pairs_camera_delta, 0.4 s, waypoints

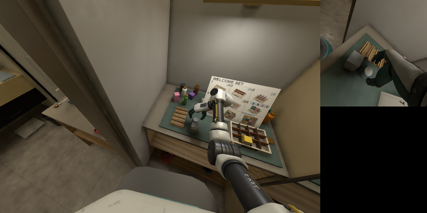R 259 77 762, 0 66 75, -95 -23 20, 57, tips 15 11 124, 24 83 125, 7 83 125, -10 40 66, -21 39 59. Base. Camera 717, 0 -66 -75

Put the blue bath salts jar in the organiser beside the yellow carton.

position x=+0 y=+21 z=+24 rotation rx=+0.0 ry=+0.4 rz=+0.6 grip=+1 thumb thumb_x=+0 thumb_y=+0 thumb_z=+0 index index_x=+0 index_y=+1 index_z=+0 middle middle_x=+0 middle_y=+0 middle_z=+0 ring ring_x=+0 ring_y=+0 ring_z=+0 little little_x=+0 little_y=+0 little_z=-1 | base forward=+0 left=+0 turn_left=+0.0
